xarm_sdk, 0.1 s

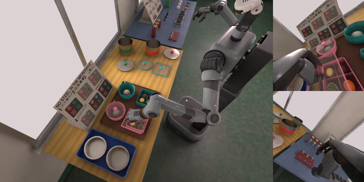R 468 -419 236, 24 8 -97, 91 34 25, 26, tips 17 17 123, 26 76 125, 6 43 74, -13 41 66. L 236 680 136, 1 0 -100, -80 -60 -1, 18, tips 16 -27 123, 25 -63 125, 6 -62 124, -14 -42 56. Base. Camera -39 942 1026, 39 -40 -83, -73 -69 -1
right.set_servo_cartesian([468.3, -419.0, 236.5, 165.6, 0.5, 110.7])
right.set_gripper_position(229)
right.move_thumb(16.9, 17.3, 123.2)
right.move_index(26.2, 76.1, 125.0)
right.move_middle(5.6, 43.3, 74.4)
right.move_ring(-13.1, 40.6, 66.5)
left.set_servo_cartesian([235.7, 679.6, 136.4, -179.7, -0.2, -53.2])
left.set_gripper_position(163)
left.move_thumb(16.3, -27.4, 123.4)
left.move_index(24.9, -62.9, 124.9)
left.move_middle(5.6, -61.5, 124.3)
left.move_ring(-13.5, -42.5, 56.1)
base.move(0.0, 0.0, 0.0)

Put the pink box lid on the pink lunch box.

right.set_servo_cartesian([468.3, -419.3, 236.4, 165.6, 0.5, 110.7])
right.set_gripper_position(231)
right.move_thumb(17.0, 17.1, 123.2)
right.move_index(26.1, 76.2, 125.0)
right.move_middle(5.6, 43.4, 74.2)
right.move_ring(-13.2, 40.6, 66.6)
left.set_servo_cartesian([235.4, 680.6, 129.6, -179.2, -0.1, -52.8])
left.set_gripper_position(30)
left.move_thumb(19.3, -50.6, 116.0)
left.move_index(23.9, -49.5, 120.4)
left.move_middle(5.6, -52.1, 120.2)
left.move_ring(-13.3, -41.8, 56.8)
